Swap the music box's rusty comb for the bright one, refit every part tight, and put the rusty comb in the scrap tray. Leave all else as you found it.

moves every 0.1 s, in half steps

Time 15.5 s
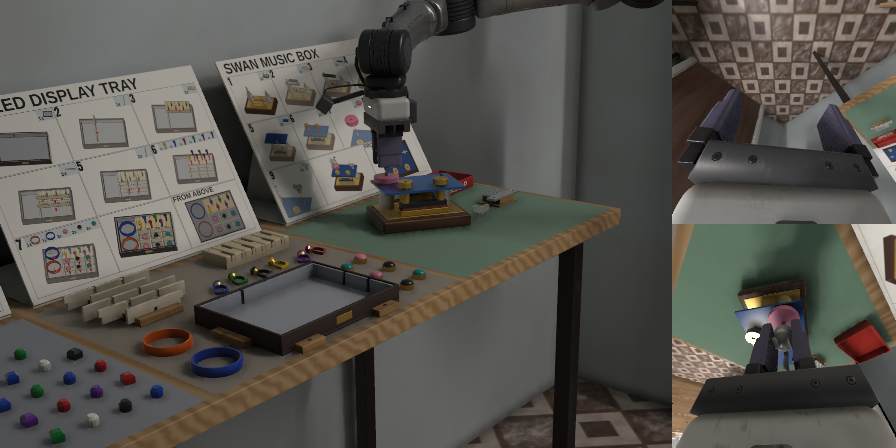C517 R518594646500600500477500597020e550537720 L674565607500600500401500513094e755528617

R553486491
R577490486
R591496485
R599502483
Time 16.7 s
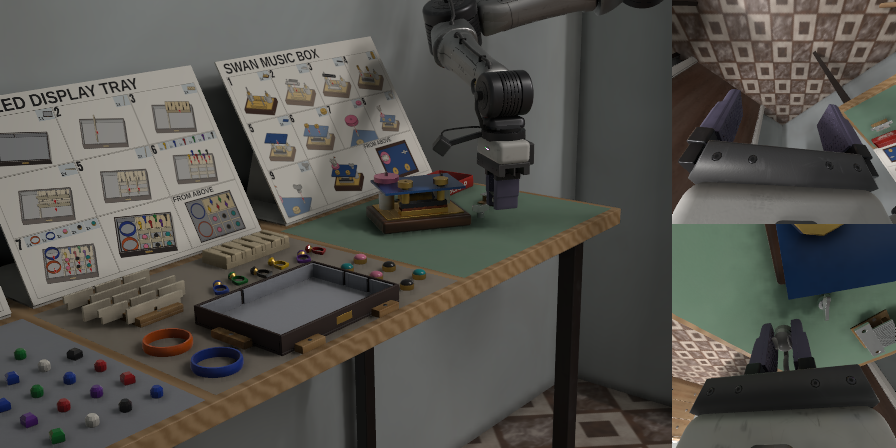C517 R564613638500600500476500597020e552547716 L674565607500600500401500513094e755528617

R500520500
hold
hold
R500500500
R500502500
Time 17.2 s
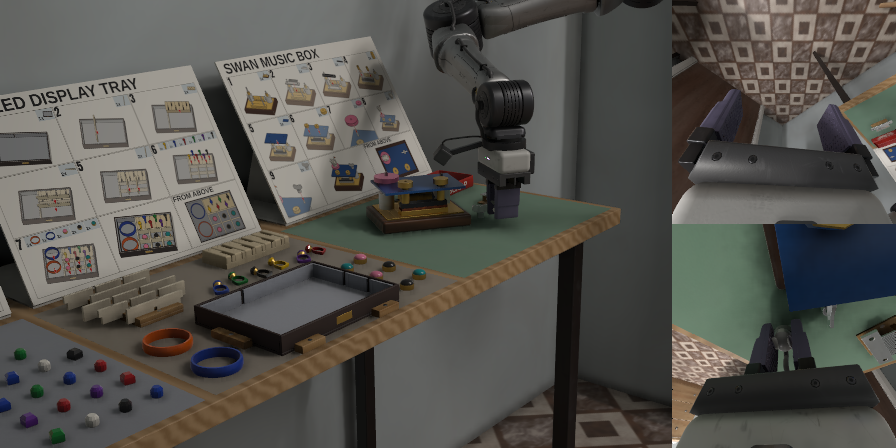C517 R564616638500600500476500597020e553548716 L674565607500600500401500513094e755528617

R500510500
R500516500
R500516500
R500512500500500500518
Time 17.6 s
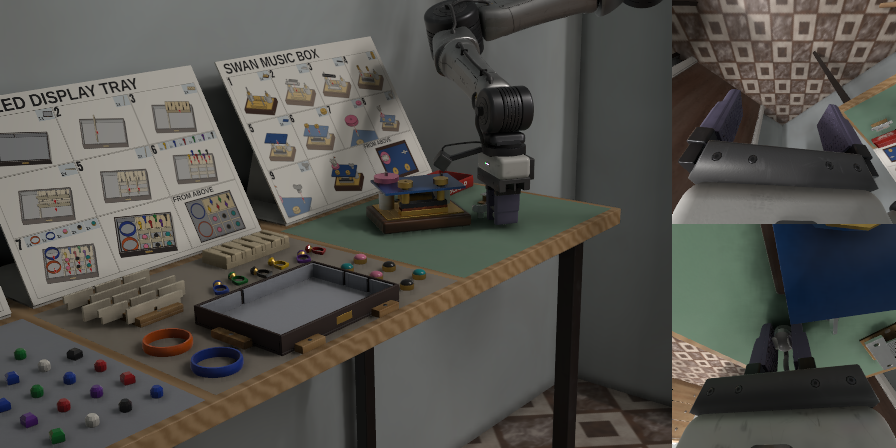C517 R564619638500600500476500597020e553549715 L674565607500600500401500513094e755528617

hold
hold
hold
hold
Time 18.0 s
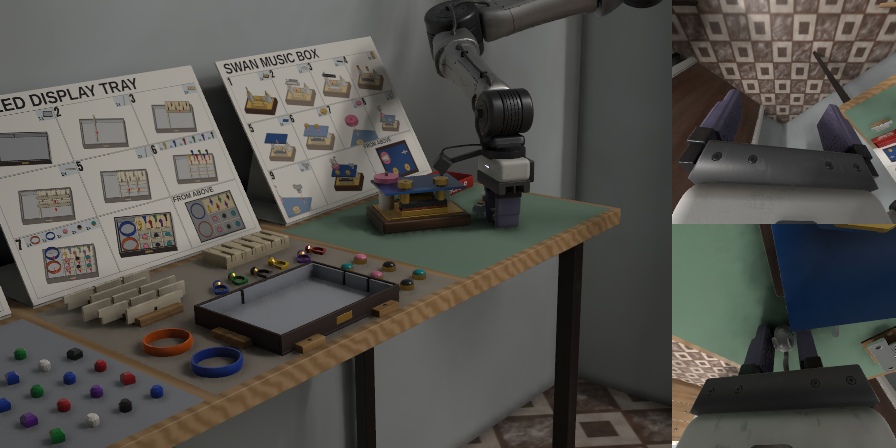C517 R564619638500600500476500597033e553550715 L674565607500600500401500513094e755528617

hold
hold
hold
R500486500
R500468500
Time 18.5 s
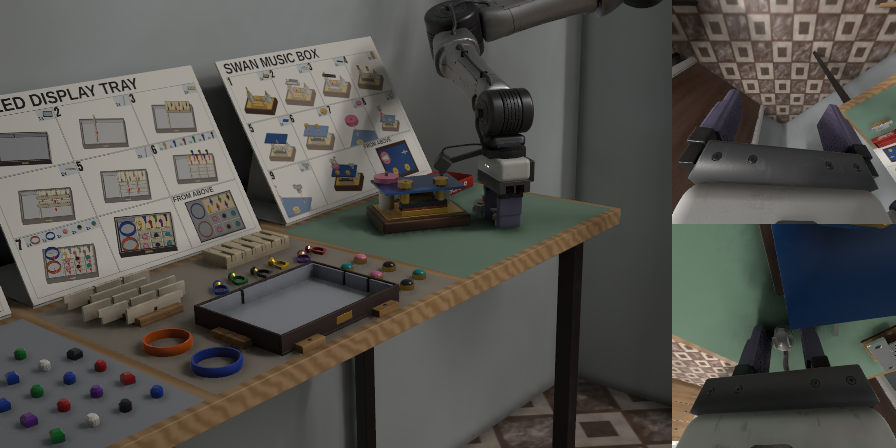C517 R564618638500600500476500597038e553549715 L674565607500600500401500513094e755528617

R500448500
R498436500500500500512
R486438501500498500500
R470448504500496500500
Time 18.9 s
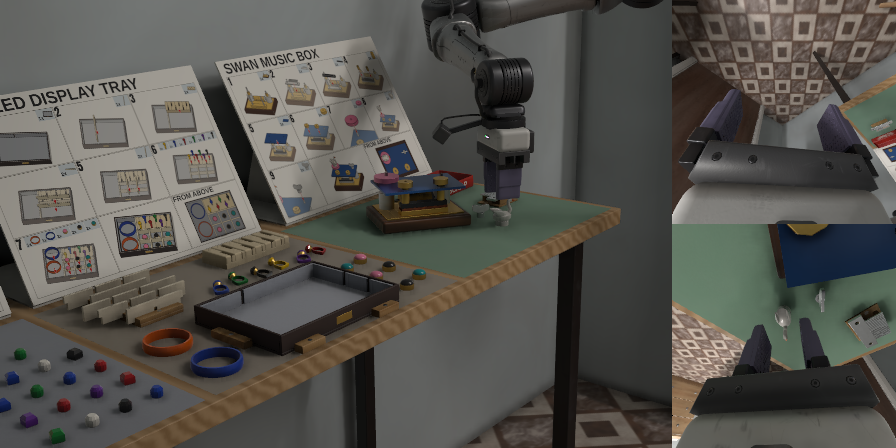C517 R563606638500600500475500597038e552544717 L674565607500600500401500513094e755528617

R445454510500494500500
R421460515500490500500
R407468516500488500500
R403472517500488500500
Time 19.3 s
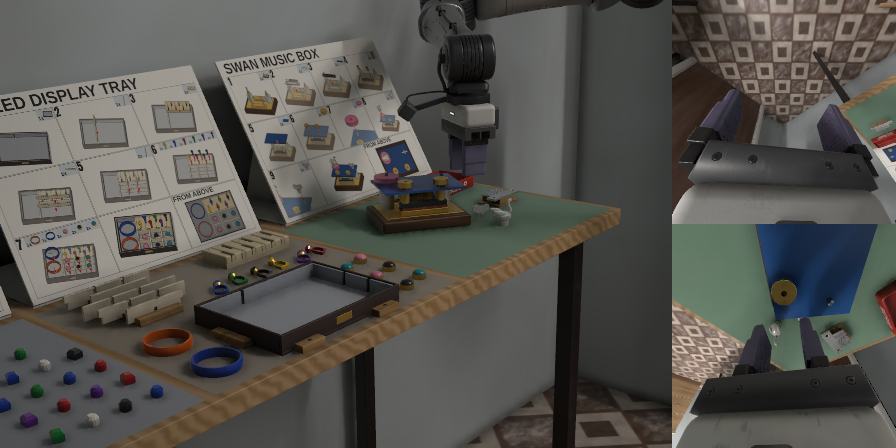C517 R547597641500600500469500595041e550538722 L674565607500600500401500513094e755528617

R403478517500488500500
R403482517500488500500
R409488515500488500500
R419494513500490502500
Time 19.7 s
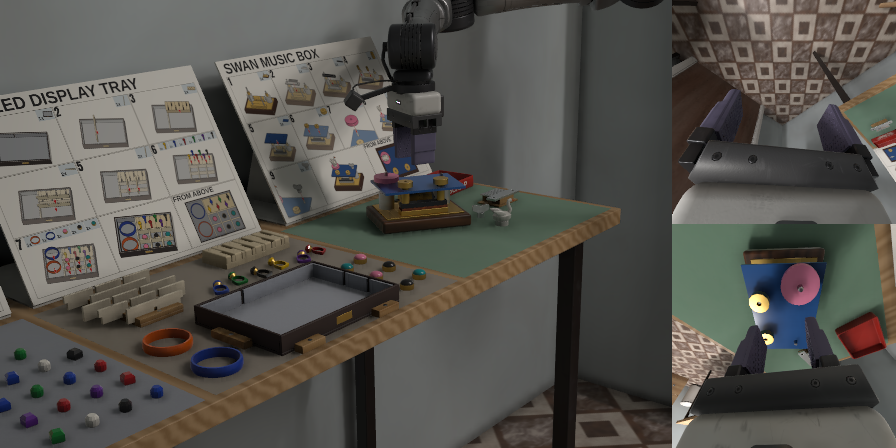C517 R529593644501600500461501592050e550536722 L674565607500600500401500513094e755528617

R441502511500492502500
R465508508
R484508503
hold
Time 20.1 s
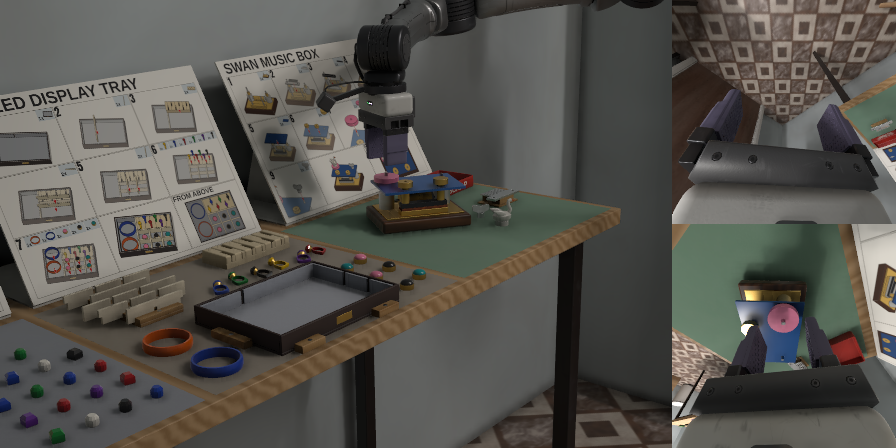C517 R517593646500600500457500590050e550538721 L674565607500600500401500513094e755528617

hold
hold
R500522498
R500540498
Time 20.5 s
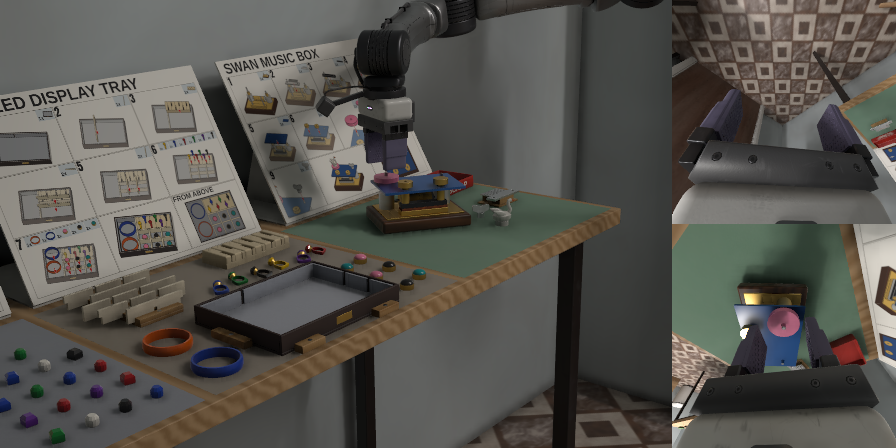C517 R517597646500600500457500590050e550538720 L674565607500600500401500513094e755528617

R502536500e501504494
R500522502
R498512500500498500500
R500512500
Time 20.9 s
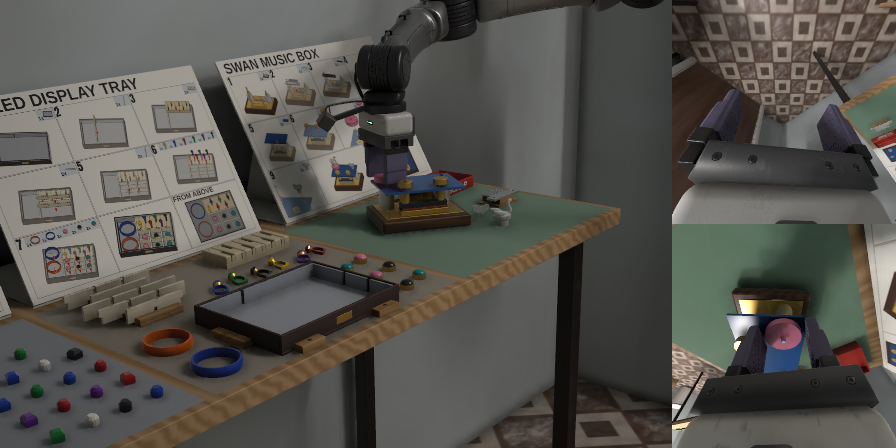C517 R517601646500600500456500590050e551539719 L674565607500600500401500513094e755528617

R502508500500500500500
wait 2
R500500498500500500460
R500500500500500500460
R500500500500500500460
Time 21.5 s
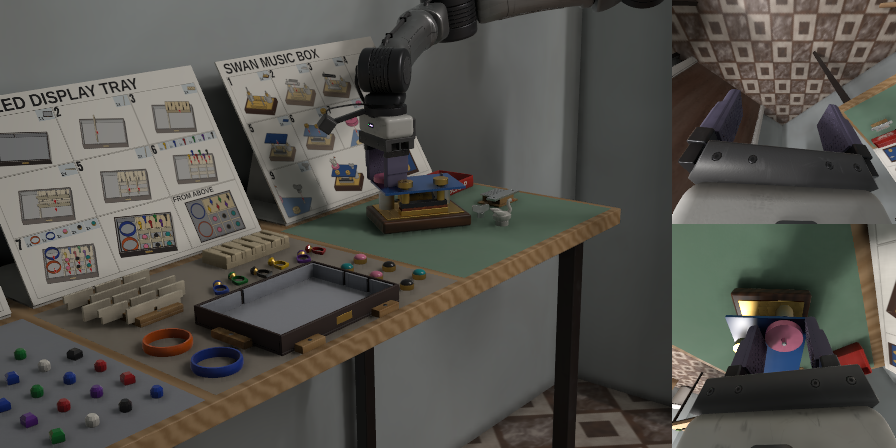C517 R517602646500600500456500590050e551540719 L674565607500600500401500513094e755528617

hold
R500500500500500500460
R500500500500500500490
R500500500500500500490
R500500500500500500490
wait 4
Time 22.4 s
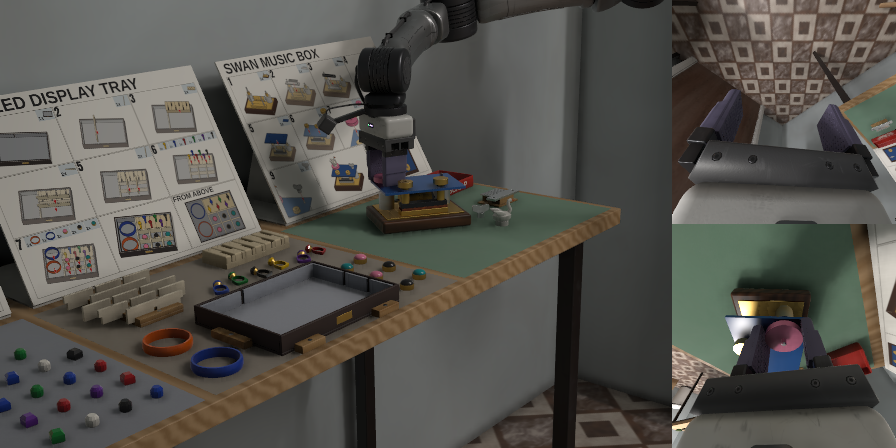C517 R517602646500600500456500590041e551540719 L674565607500600500401500513094e755528617

R500484500
R500470500
R500464498
R503466497
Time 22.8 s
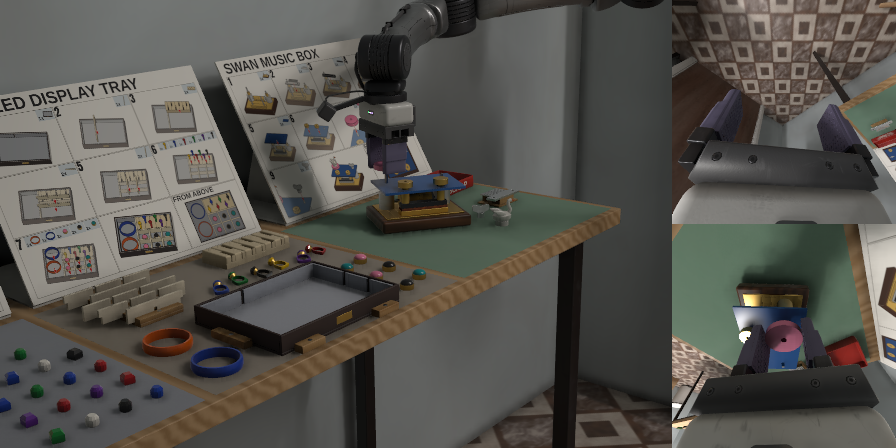C517 R518596646500600500456500590041e550538720 L674565607500600500401500513094e755528617

R518474490500502500500
R539482479500506500500
R562488466500508500500
R579492458500510500500
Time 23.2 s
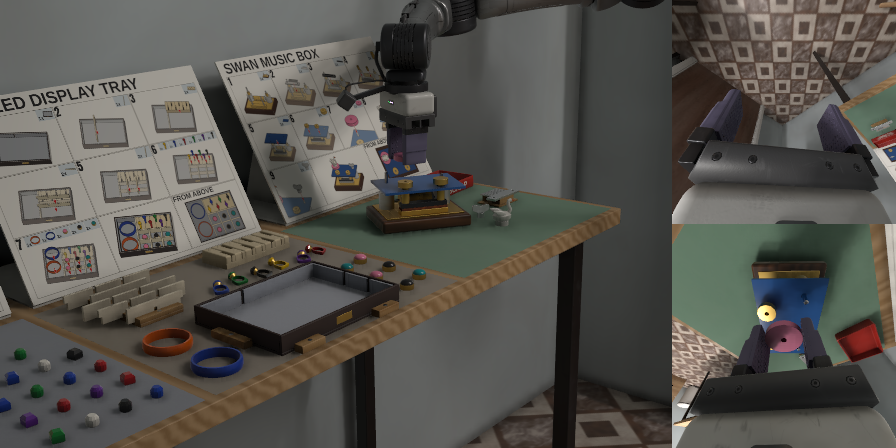C517 R528592640499600500461500592041e550538719 L674565607500600500401500513094e755528617

R588500454500512500500
R592506452500512498500
R590516452500512498500
R586528453500512500500
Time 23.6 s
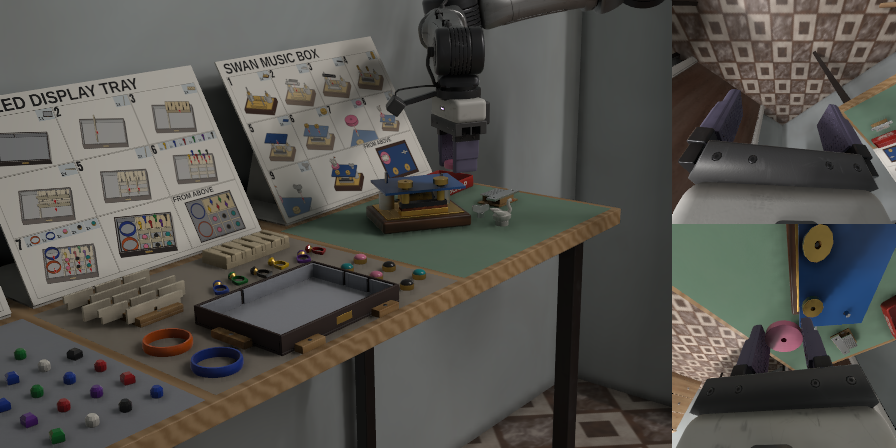C517 R547595630500600500470500595041e552543712 L674565607500600500401500513094e755528617

R579546456500510500500
R570562462500508498500
R551572473500506500500
R533574483500504500500
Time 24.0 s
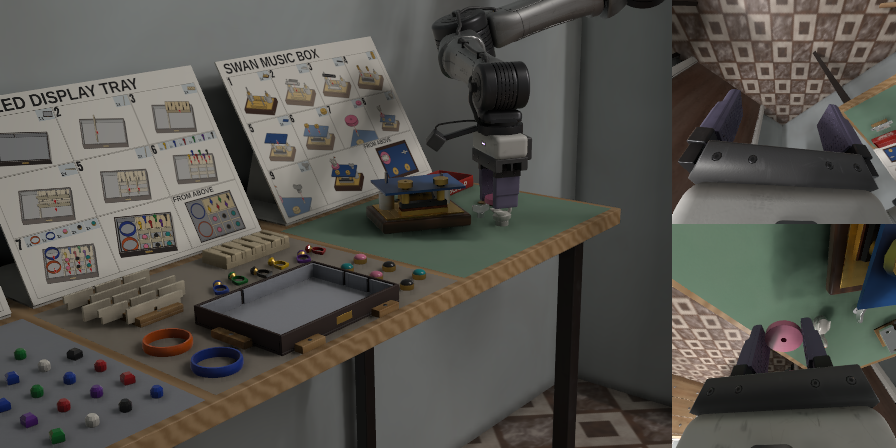C517 R561608622500600500475500597041e556552704 L674565607500600500401500513094e755528617

R517562492e512524487
R505542497e505510495
R500518500
R500504500
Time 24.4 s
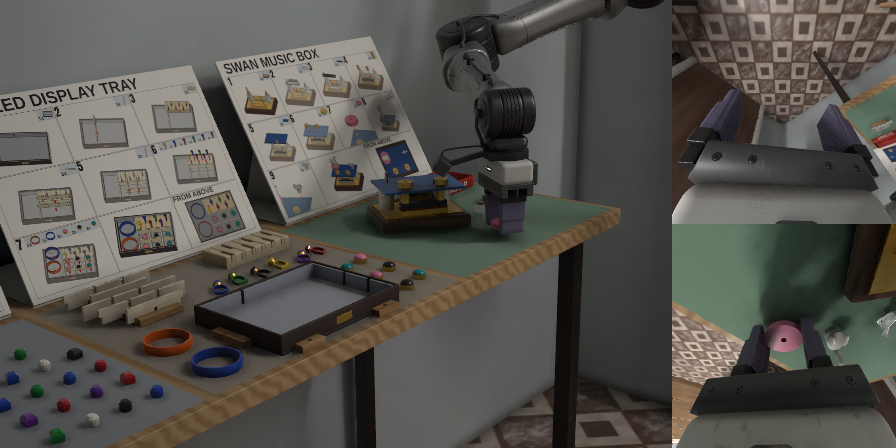C517 R562616622500600500476500597041e558556702 L674565607500600500401500513094e755528617

hold
R500500500
R498502500
R498508500
R500516500
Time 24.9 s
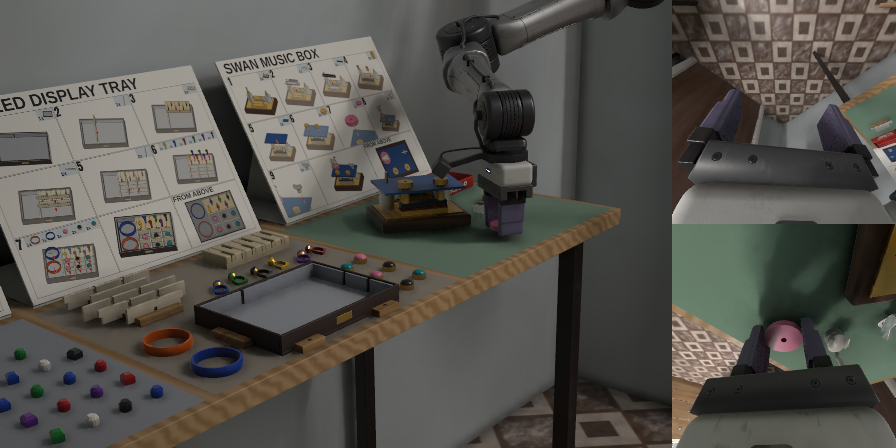C517 R562617622500600500476500597041e558556702 L674565607500600500401500513094e755528617

R502516500
R500512500500502500510
R498506500500502500509
hold
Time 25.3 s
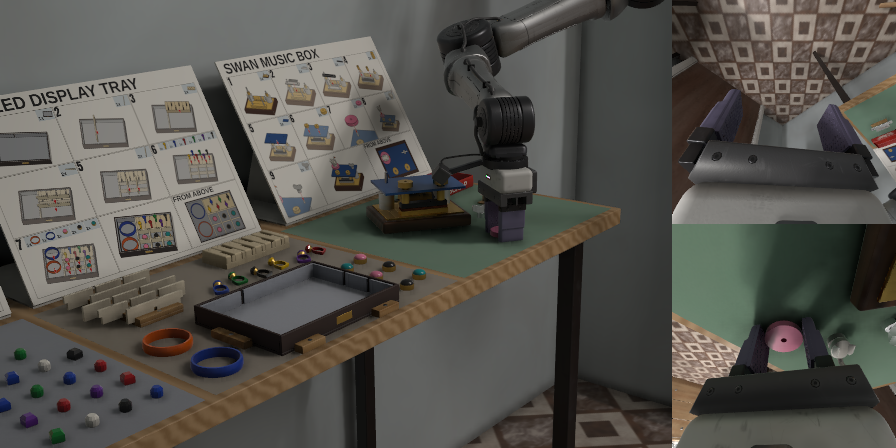C517 R562619621500600500476500597043e558557702 L674565607500600500401500513094e755528617

R500502502
hold
hold
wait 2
R500486500
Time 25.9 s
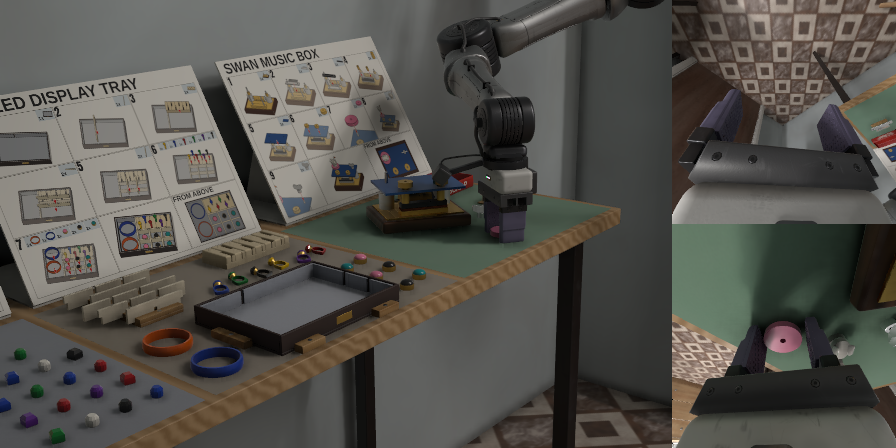C517 R562620622500600500476500597050e558557702 L674565607500600500401500513094e755528617

R498468500500502500485
R493448504500510500500
R486434509500524500500
R473430518500544500500
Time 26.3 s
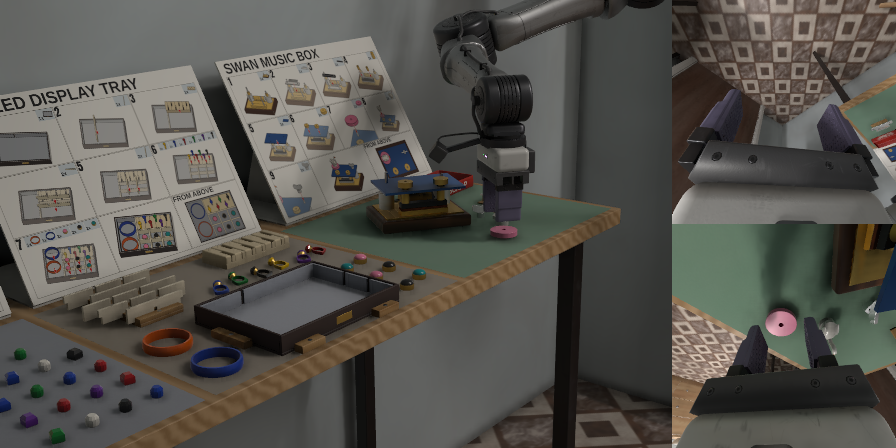C517 R561609623500600500485500599043e556553704 L674565607500600500401500513094e755528617

R463438528500560500500
R456450534500572500500
R452458535502578500500
R450466535502580500500
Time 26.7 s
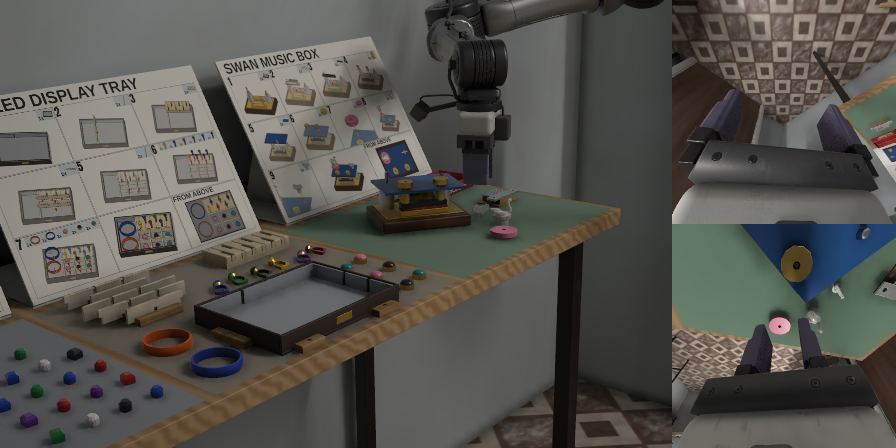C517 R553598629500600500530500595035e553546711 L674565607500600500401500513094e755528617

R452472535500580500500
R454482534500576500500
R460490531500570500500
R470500523500552500500
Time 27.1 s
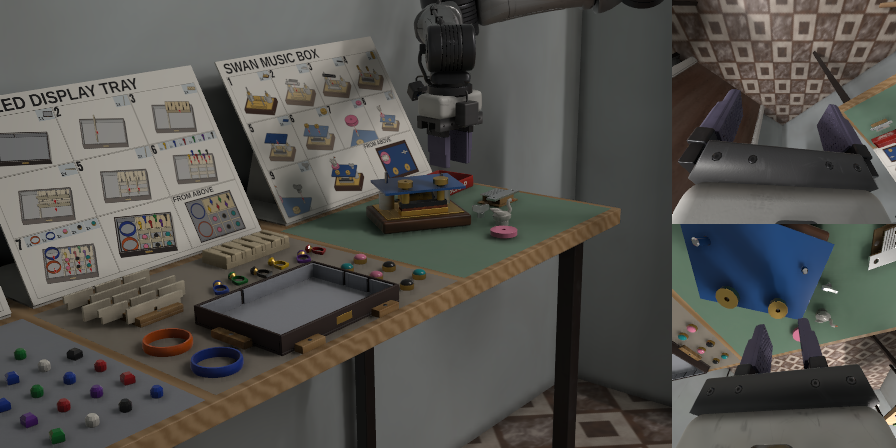C517 R542593637500600500582500557035e551541718 L674565607500600500401500513094e755528617

R483506514500532500500
R491506506
R496502501500504500500
hold
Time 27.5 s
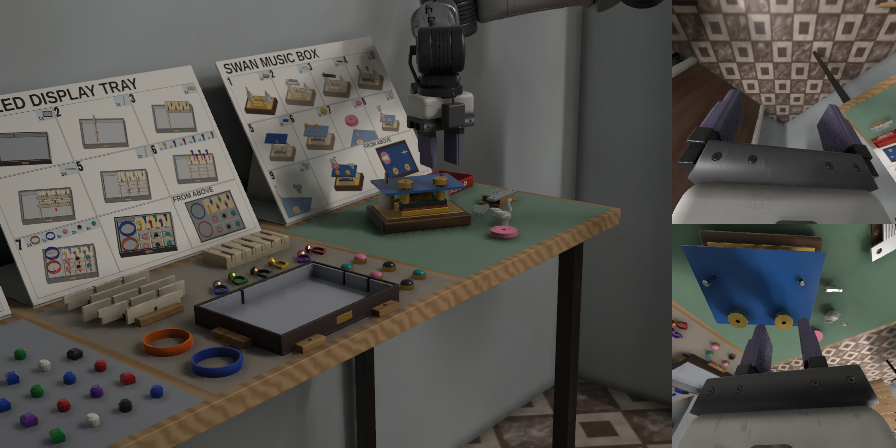C517 R539594639500600500590500544035e551540719 L674565607500600500401500513094e755528617

hold
R502518500
R502536500
R500536500
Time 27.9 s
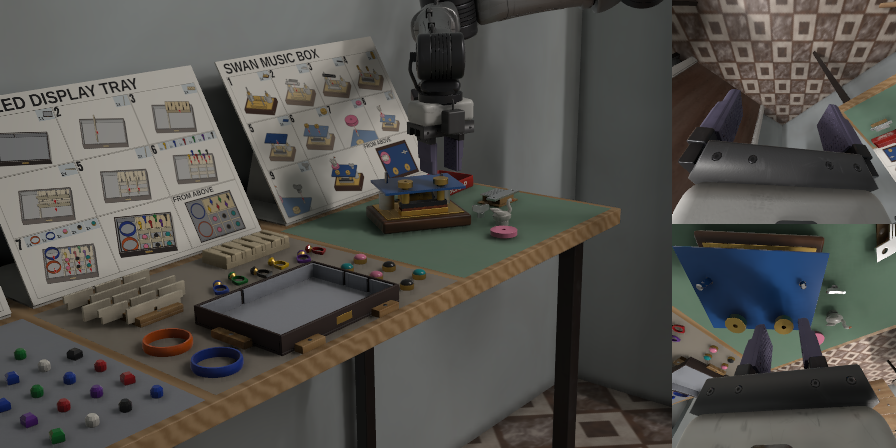C517 R539598639500600500590500544035e551541719 L674565607500600500401500513094e755528617

R500524500
R500516500
R500514500
hold
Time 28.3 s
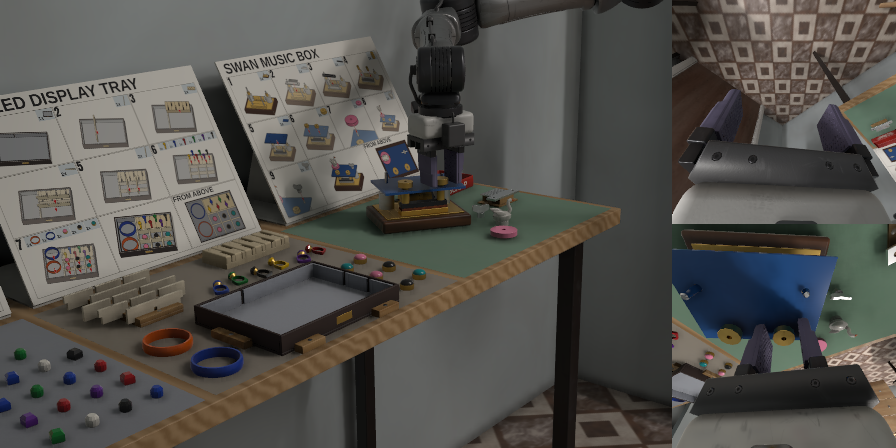C517 R539602639500600500590500544035e551543719 L674565607500600500401500513094e755528617

R500502500
R500500500500500500465
hold
R500500500
hold
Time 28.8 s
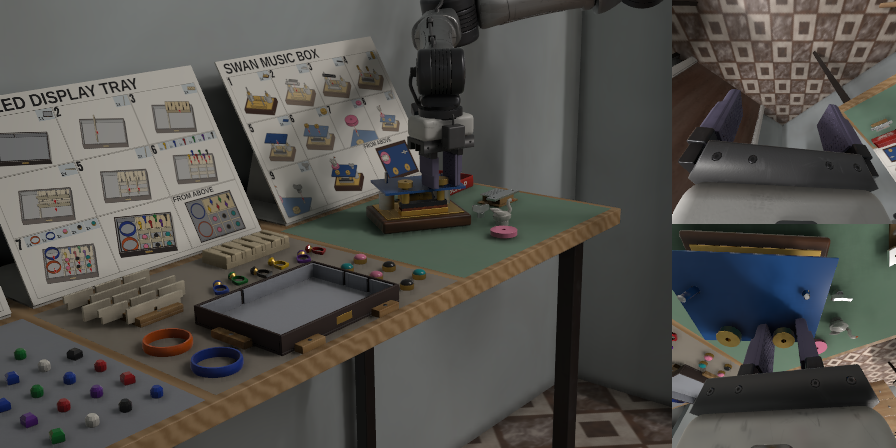C517 R539602639500600500590500544025e551543719 L674565607500600500401500513094e755528617

hold
hold
hold
hold
R500498500500450500500e498488498
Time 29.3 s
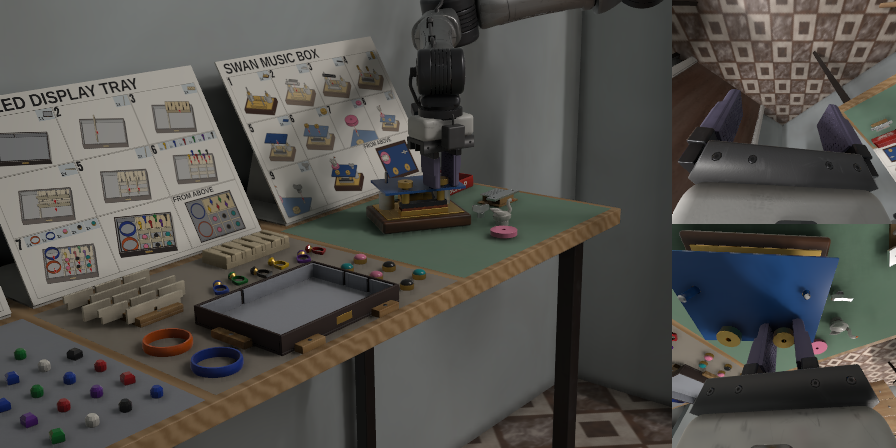C517 R539602639500600500587500549024e551543719 L674565607500600500401500513094e755528617

R500498500500402500500
R500498500500386500500
R500498500500384500500
R500498500500384500500
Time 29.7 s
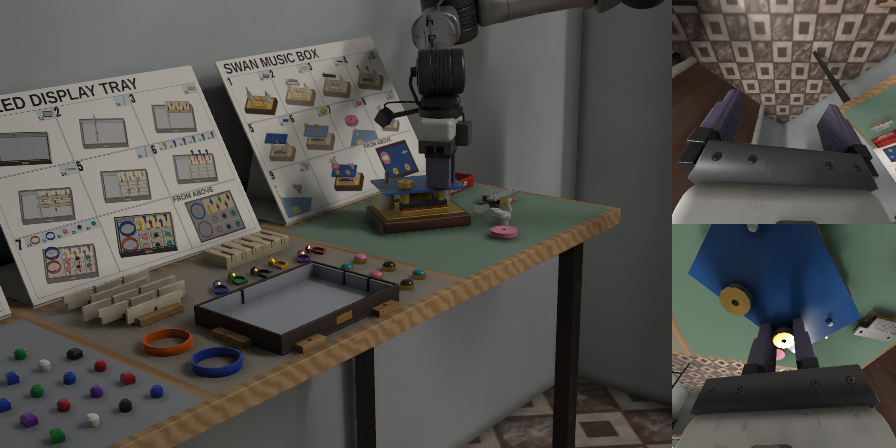C517 R539602639500600500519500598024e551542718 L674565607500600500401500513094e755528617

R500498498500384500500
R500498498500384500500
R500498498500384500500
R500498498500384500500
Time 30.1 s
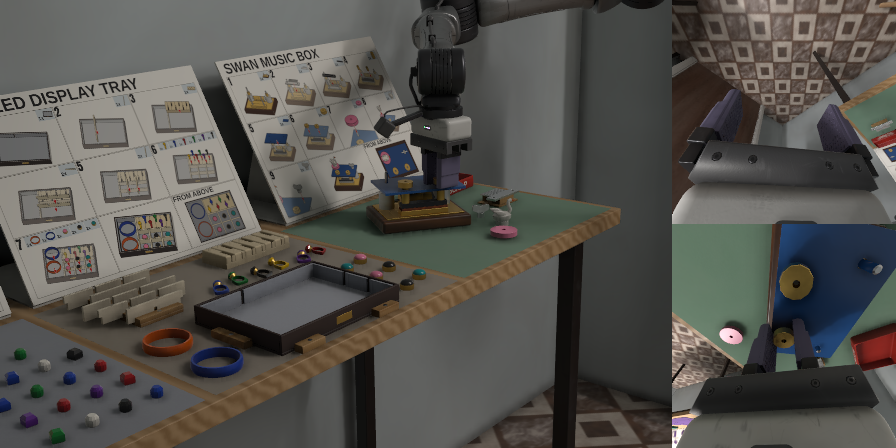C517 R539602639500600500436500577024e551542718 L674565607500600500401500513094e755528617

R500498498500384500500
R500498498500384500500
R500498498500384500500
R500498498500384500500
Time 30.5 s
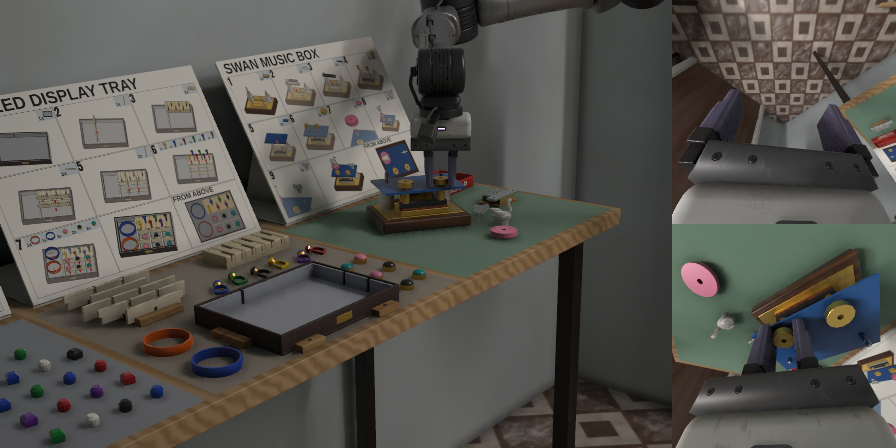C517 R539602639500600500400500500024e551542718 L674565607500600500401500513094e755528617

R500498498500384500500
R500498498500384500500
R500498498500384500500
R500498498500384500500e500494498
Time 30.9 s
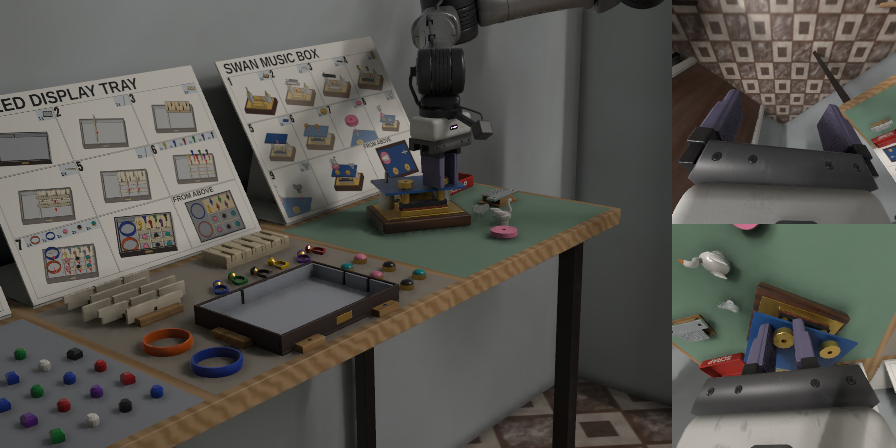C517 R539602639500600500437500422024e551542719 L674565607500600500401500513094e755528617

R502498498500386500500
R502498498500384500500
R502498500500384500500
R502498500500384500500
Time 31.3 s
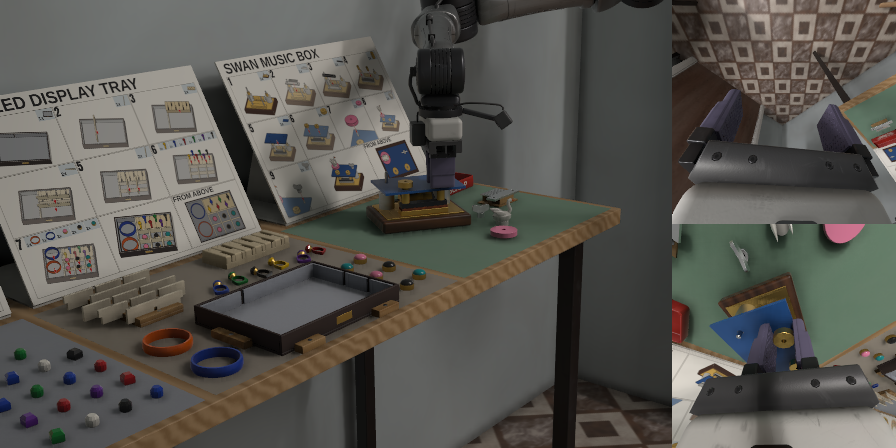C517 R539602639500600500519500402024e551541718 L674565607500600500401500513094e755528617

R500498500500384500500
R500498500500384500500
R500498500500392500511
R500498500500432500500
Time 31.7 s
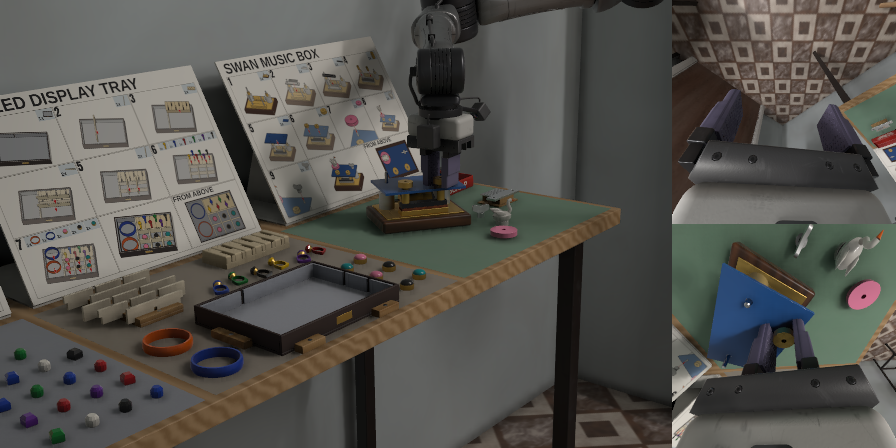C517 R539602639500600500584500446024e551541718 L674565607500600500401500513094e755528617

hold
hold
R500500500
hold
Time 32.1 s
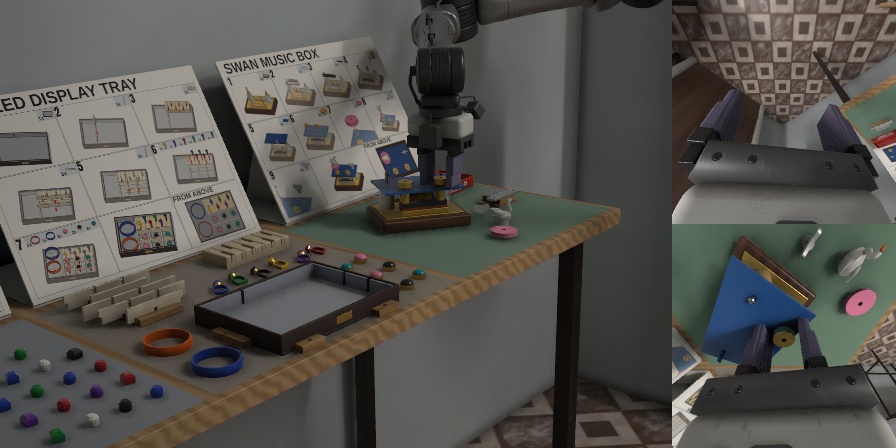C517 R539602639500600500587500450035e551541718 L674565607500600500401500513094e755528617

R500502500500508500500
R500500500500548500500
R500500500500592500500
R500500500500610500500e500498498
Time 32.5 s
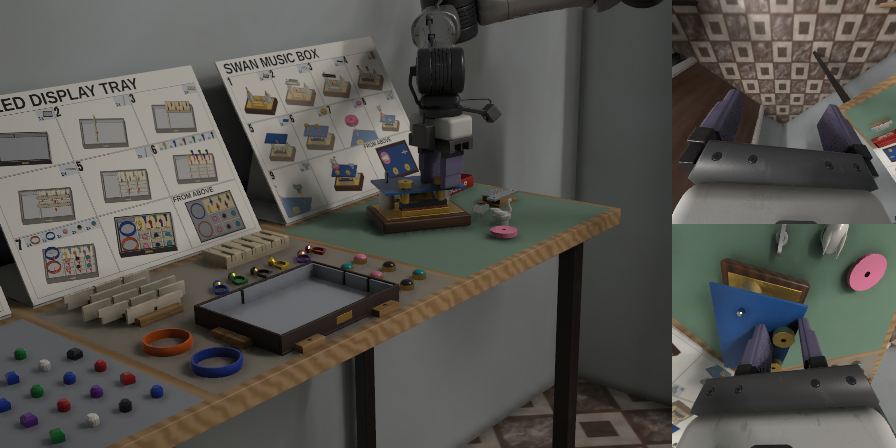C517 R539602639500600500555500416035e551541718 L674565607500600500401500513094e755528617

R500500500502614500500
R500500500500616500500
R500500500500614500500
R500500500500614500500
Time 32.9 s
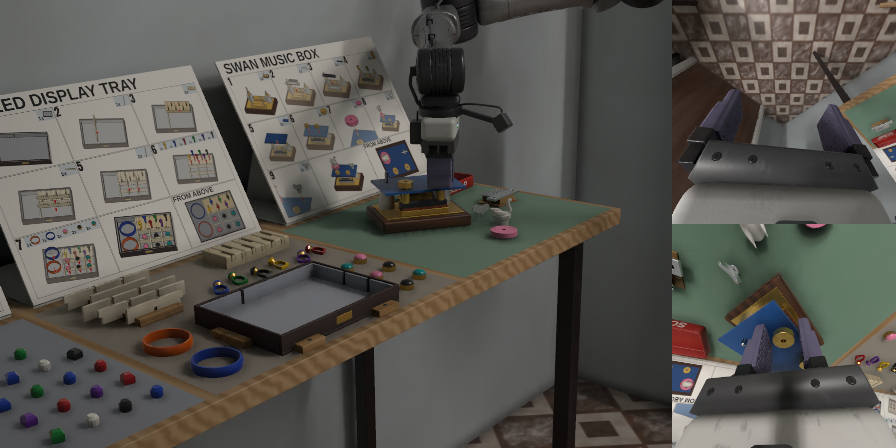C517 R539602639500600500471500404035e551541718 L674565607500600500401500513094e755528617

R500500500500614500500
R500500500500614500500
R500500500500614500500e499498496
R500500500500614500500
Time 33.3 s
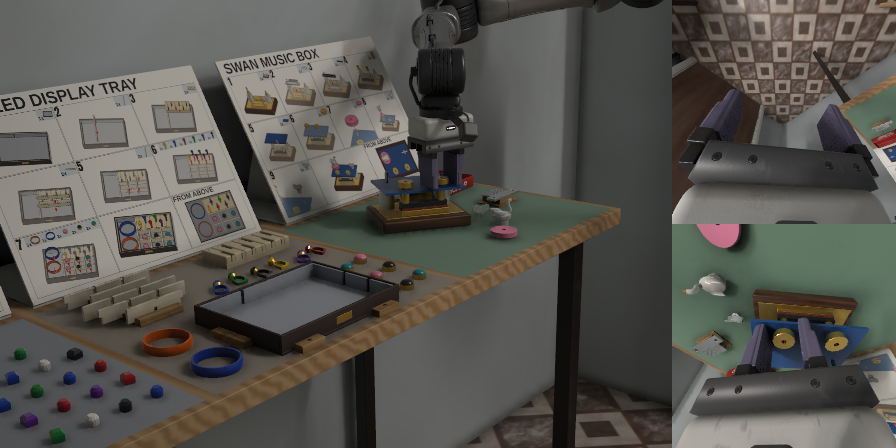C517 R539602639500600500408500460035e551541718 L674565607500600500401500513094e755528617

R500498500500616500500
R500500502500616500500
R500500500500614500500
R500500500500614498500
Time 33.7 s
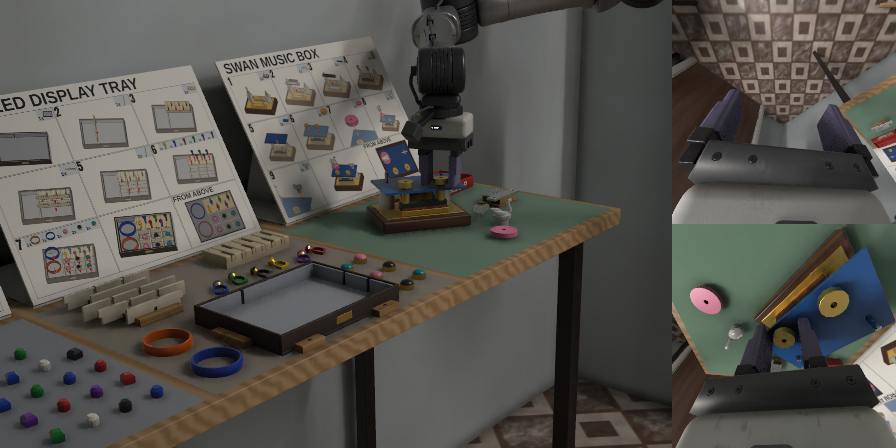C517 R539602639500600500411500545035e551542718 L674565607500600500401500513094e755528617

R500500500500614498500
R500500500500614500500
R500500500500614500500e499498496
R500500500500614500500
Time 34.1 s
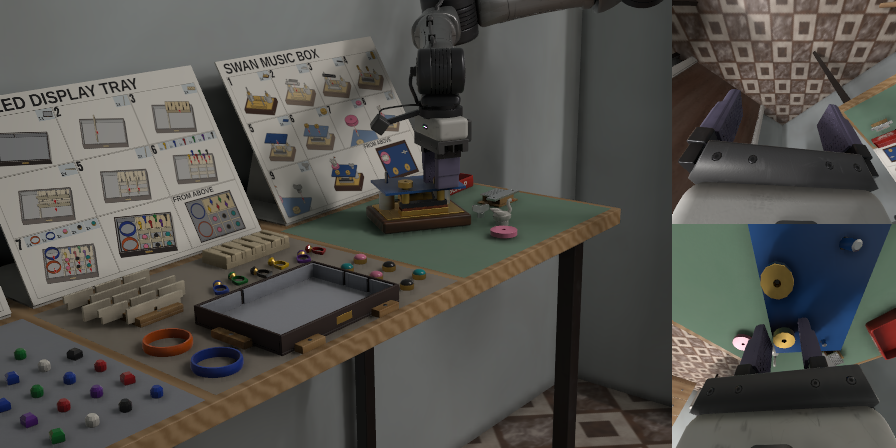C517 R539602639500600500477500597035e551542718 L674565607500600500401500513094e755528617

R500500500500614500500
R500502500500614500500
R500500500500614500500
R500498500500616500500
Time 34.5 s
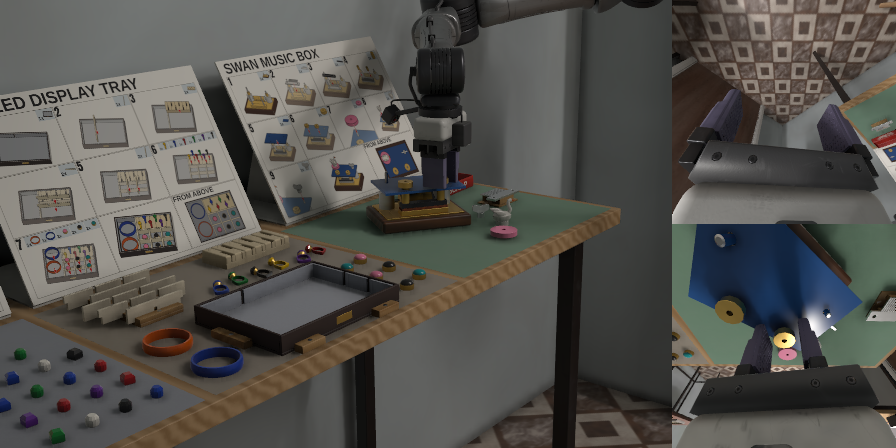C517 R539602639500600500560500580035e551542718 L674565607500600500401500513094e755528617

R500500500500608500465
R502500500500566500500
hold
R500500500500502500500
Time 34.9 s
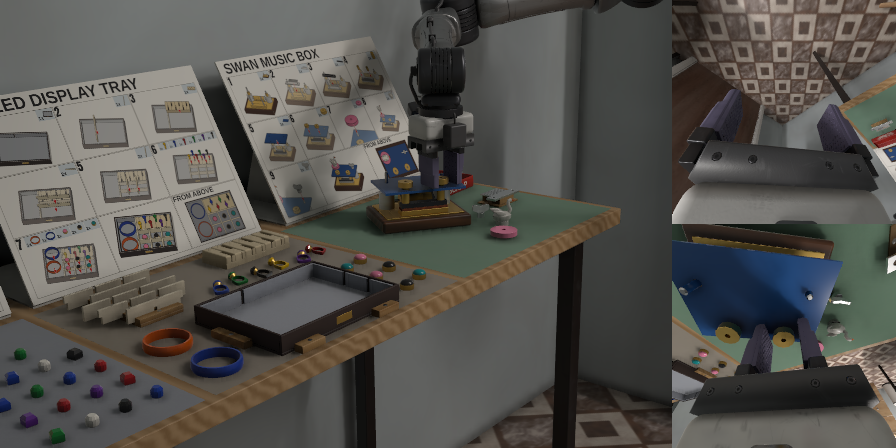C517 R539602639500600500586500550030e551543719 L674565607500600500401500513094e755528617

hold
hold
hold
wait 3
R500500500500452500500
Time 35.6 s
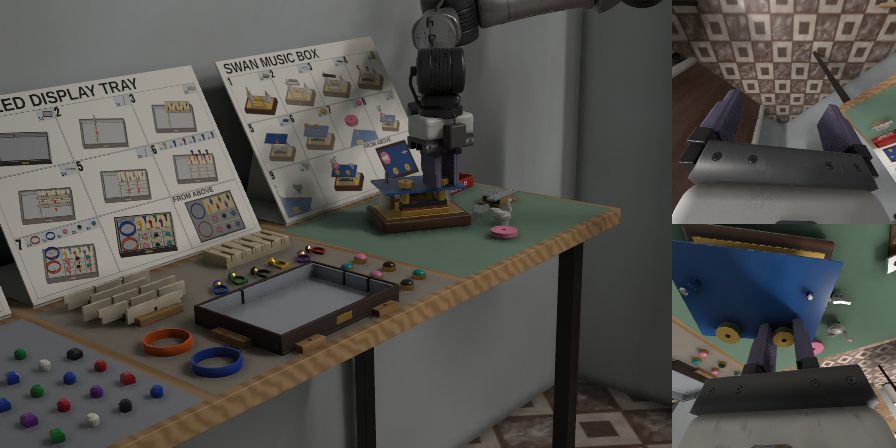C517 R539602639500600500586500550024e551543719 L674565607500600500401500513094e755528617

R500500500500404500500e499494496
R500500500500386500500
R500500500500386500500
R500500500500386500500
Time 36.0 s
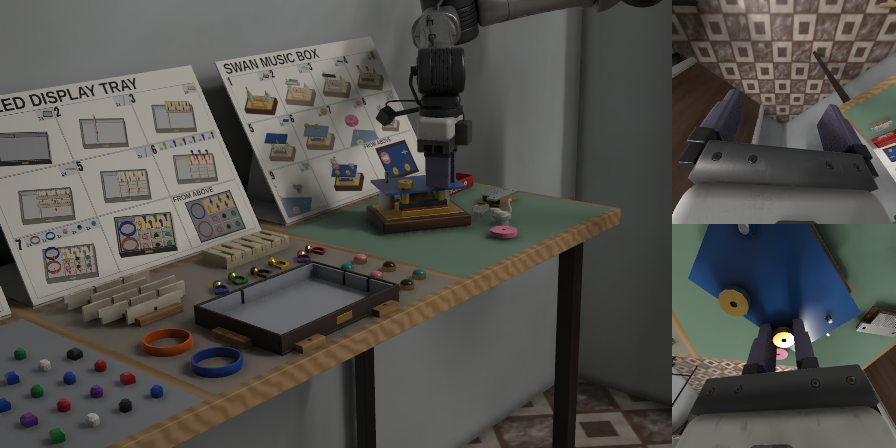C517 R539602639500600500525500597024e551542718 L674565607500600500401500513094e755528617

R500500500500386500500
R500500498500386500500
R500500498500386500500
R500500498500386500500
